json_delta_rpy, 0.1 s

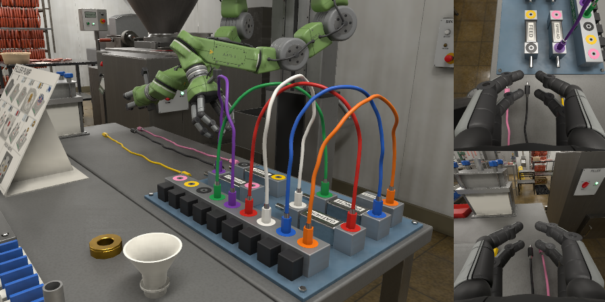R 424 -309 119, -4 -94 -34, -100 5 0, 18, tips 18 -17 147, 18 17 146, -18 17 146, -18 -17 146. L 441 193 113, 2 57 -82, 100 -4 0, 18, tips 18 17 147, 18 -17 146, -18 -17 147, -18 17 146. Base. Camera 1066 977 355, -61 -74 -29, -77 64 0

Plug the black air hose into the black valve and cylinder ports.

{"right": {"position": {"x": -0.6, "y": -0.7, "z": -9.0}}, "left": {"position": {"x": -0.6, "y": -0.7, "z": -1.0}, "grip": 0.15}}
